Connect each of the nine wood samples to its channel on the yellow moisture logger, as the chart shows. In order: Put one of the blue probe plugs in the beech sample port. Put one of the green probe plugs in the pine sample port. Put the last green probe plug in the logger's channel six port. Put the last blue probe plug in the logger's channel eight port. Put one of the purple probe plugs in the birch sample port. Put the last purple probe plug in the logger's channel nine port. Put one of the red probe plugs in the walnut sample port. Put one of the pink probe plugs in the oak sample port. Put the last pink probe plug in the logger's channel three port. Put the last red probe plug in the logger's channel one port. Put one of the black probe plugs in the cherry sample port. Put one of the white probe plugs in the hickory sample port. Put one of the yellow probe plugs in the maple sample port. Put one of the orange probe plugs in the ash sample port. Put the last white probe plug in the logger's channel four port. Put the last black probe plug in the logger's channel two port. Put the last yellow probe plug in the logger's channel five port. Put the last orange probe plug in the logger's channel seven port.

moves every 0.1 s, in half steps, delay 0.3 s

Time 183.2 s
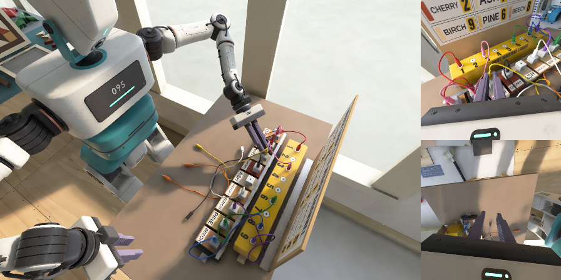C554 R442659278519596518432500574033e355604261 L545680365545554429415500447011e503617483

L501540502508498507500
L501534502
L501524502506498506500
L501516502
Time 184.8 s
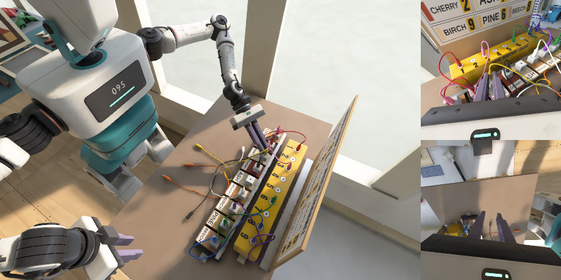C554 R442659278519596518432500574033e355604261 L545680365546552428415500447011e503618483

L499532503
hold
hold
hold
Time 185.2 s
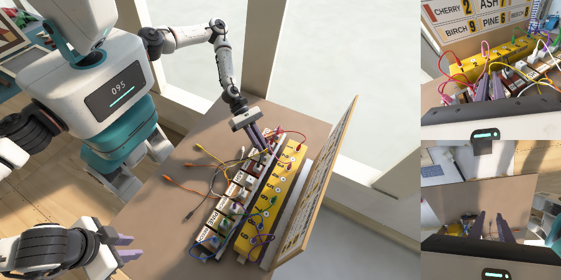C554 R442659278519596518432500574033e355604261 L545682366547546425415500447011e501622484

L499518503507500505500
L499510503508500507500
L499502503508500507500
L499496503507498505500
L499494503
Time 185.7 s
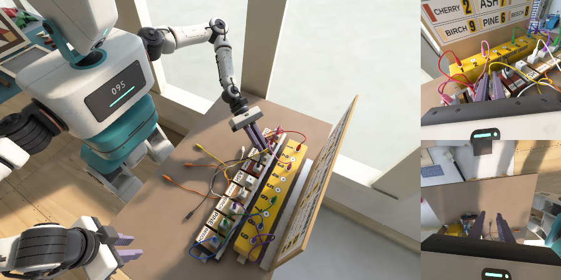C554 R442659278519596518433500574033e355604261 L545682365547547425415500447011e501622484

hold
hold
L500498500
L502502499500500500516
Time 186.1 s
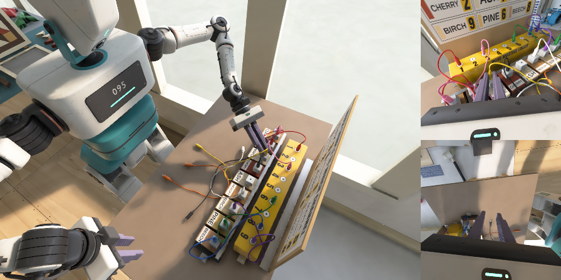C554 R443659278519596518433500574033e355605261 L545682365546551427416500446011e502619483

L502504499
hold
hold
hold
hold
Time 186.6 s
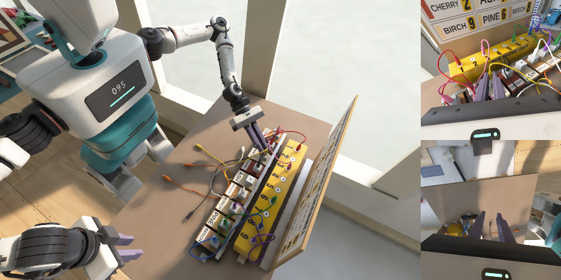C554 R443659278519596518432500574033e355604261 L545682365546551427416499446011e502619483

hold
hold
L491486514
L481470528
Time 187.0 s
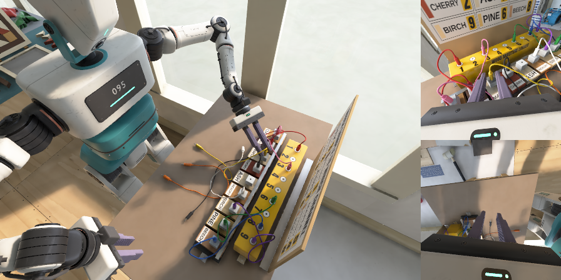C554 R443659278519596518432500574033e355604261 L546682365546552428416499446027e502620483

L472454542503500501500
L469444548506498503500
L476444535515494510500
L478452518525494516500
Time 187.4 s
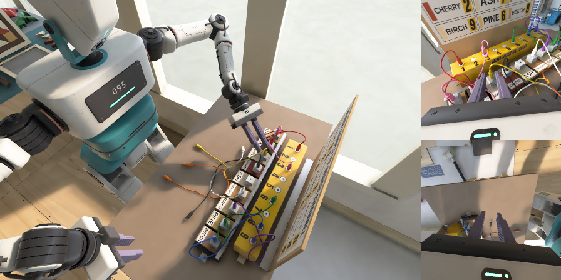C554 R443659278519596518432500574033e355604261 L544679368546552428416500446027e500617486

L475458509532494522500
L466462504537488528500
L454470499540482533500
L435498492537474532500
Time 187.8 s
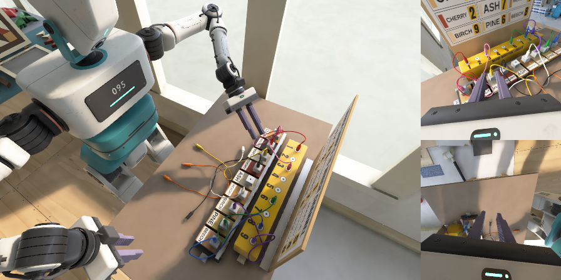C554 R443659278519596518432500574033e355604261 L539669376545559433417499444027e496610492

L417526485534466530503e564472389
L407544483528464528500e553476382
L405550482527464529504e542488383
L407548481525464534500
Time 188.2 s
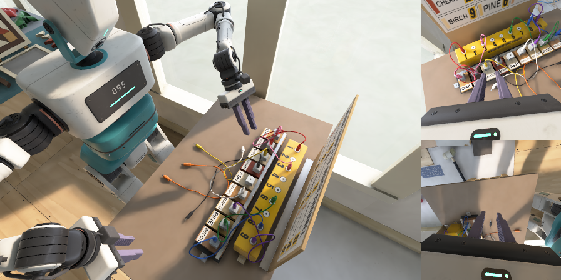C554 R443659278519597518433500574033e355604261 L530662376535583456424498435027e507604478

L407546481523464540500
L407542483522466542500
L409538482519468544500
L413534480516468548500
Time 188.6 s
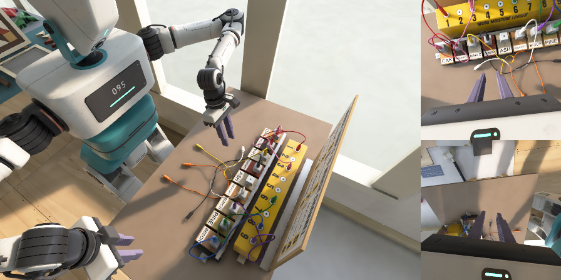C554 R443659278519597518433500574033e355604261 L508672372521597486447499415031e516601453

L415530481514468549503
L416528479512470548500
L421526478506472546500e496546488
L436520482503476537500
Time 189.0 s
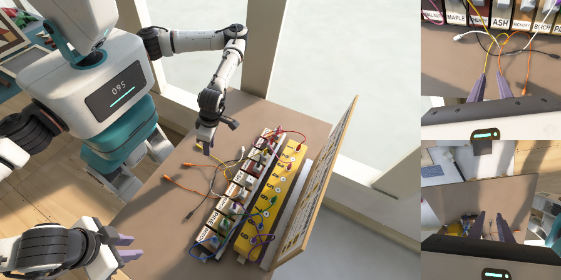C554 R443659278519597518432500574033e355604261 L488681368488599503470500404031e518608438

L457514487502484526500
L478506493499492516500
L495502498
L500500500
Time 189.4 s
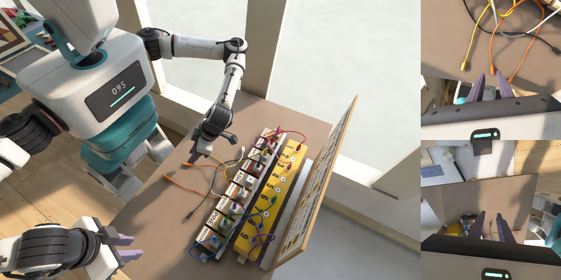C554 R443659278519596518432500574033e355604261 L471686364456590504491500400034e517617434

hold
hold
hold
L499514503500504500500
L497528504500506500500
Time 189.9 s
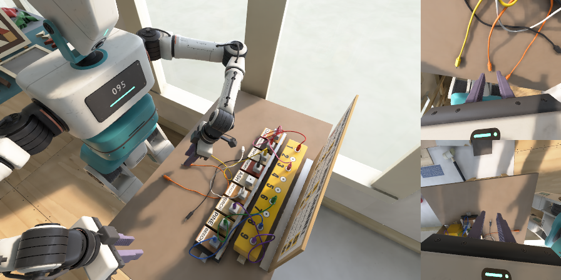C554 R443659278519596518432500574033e355604261 L468687363450586502495499400034e517620435

L496536502500506500500
L500536500499506498500
L500532500
L500526500
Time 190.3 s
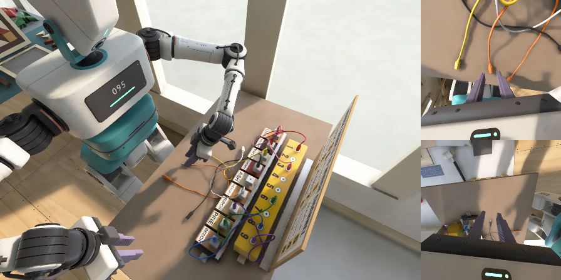C554 R443659278519596518433500574033e355604261 L468691364450586504492500400034e516622434

L500514500
hold
L500504500500500500466
hold
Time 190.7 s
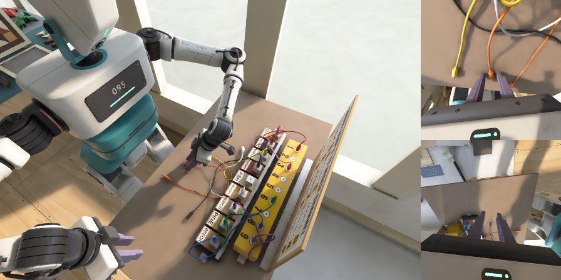C554 R443659278519596518432500574033e355604261 L468697363450587504490499401034e516625433

hold
hold
L499502498500500500500
hold
hold
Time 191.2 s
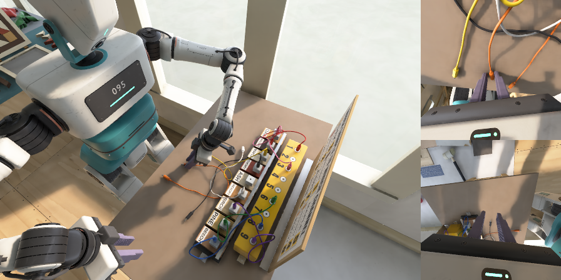C554 R443659278519596518432500574033e355604261 L468697364450586505490500401013e516625433

hold
L499482498e503486501
L503458496498500496500e505470497
L524442490497504481500
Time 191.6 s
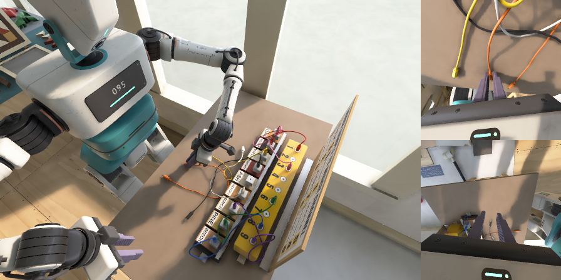C554 R443659278519596518432500574033e355604261 L468697364450586505490500401012e516625433

L546442480496508466500
L564452471495512453500
L572466464492514446500
L577472462490514442500
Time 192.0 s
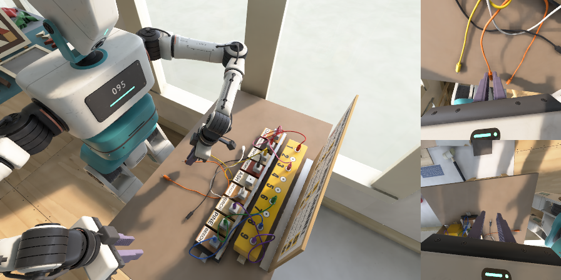C554 R443659278519596518432500574033e355604261 L470690363455589504489499401012e517619432

L578474463487514441500e493444470
Re498498501 L577474462485514442500e492448472
L576476460484514443500
L576478460482514444500
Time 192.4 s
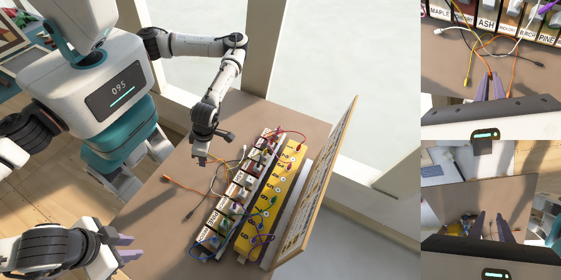C554 R443659278519597518432500574033e355604261 L487681354498600500478500403012e516607425

L574482461481514442500
L575484458479514443500
L572486457477514444500
L571486458476514445500
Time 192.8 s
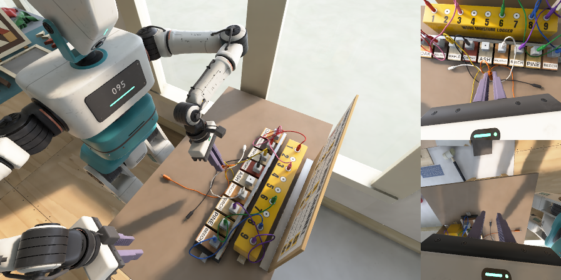C554 R443659278519596518432500574033e355604261 L504676346539591486467499406012e515598419

L568488462477514449500
L551506477482510462500
L535526497488506477500
L527522517
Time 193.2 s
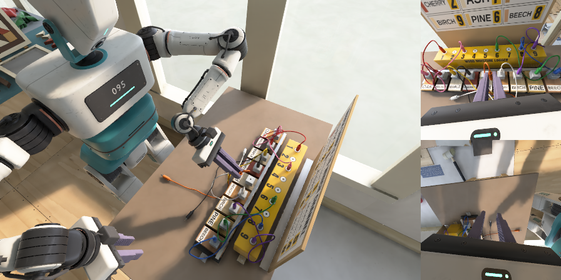C554 R443659278519596518432500574033e355604261 L520672337569564467457500410012e513598415

L522508529
L514500522
Le501494506
hold
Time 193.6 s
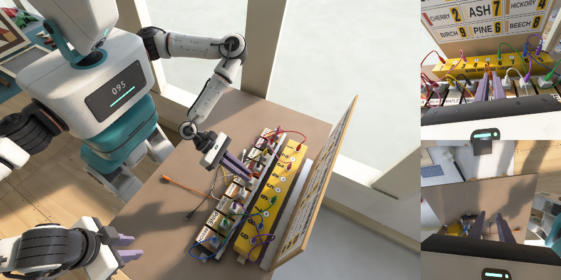C554 R443659278519596518432500574033e355604261 L527676337576550460454500411012e514603415

hold
hold
L501482502500510500500
L504466503500522500500
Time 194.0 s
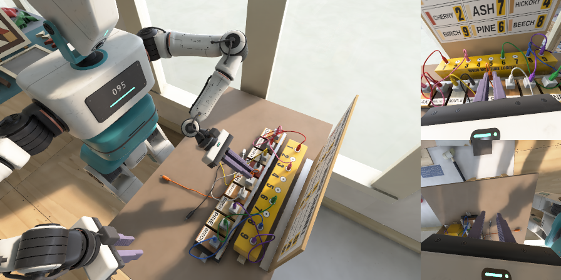C554 R443659278519596518433500574033e355604261 L528676339576551460454500411012e515602418

L506464506500532500500
L504474507500542500500e508476602
L504486507500550500500e506508635
L504498507498552501500e496524633
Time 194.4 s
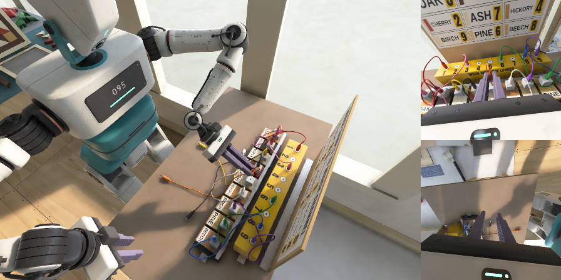C554 R443659278519596518432500574033e355604261 L529672339573551454447500415012e516599423

L504518507498538501500e493528590
L501530502499522498500e497536545
L494534492500510500500e501540511
L489524488e503532492
